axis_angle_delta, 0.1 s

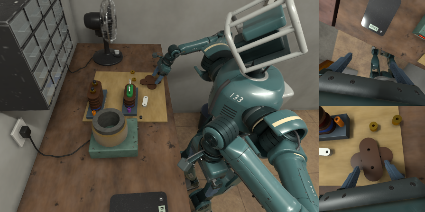R 234 -492 940, 47 -4 -88, -10 -100 -1, 72. L 329 248 1178, 0 -1 -100, 0 -100 1, 110. Base. Camera 562 462 1747, -25 -64 -72, -95 30 6

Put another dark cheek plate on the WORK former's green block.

right position: 0.0 0.1 -0.8
left position: 0.0 0.0 0.0
base: 0.0 0.0 0.0
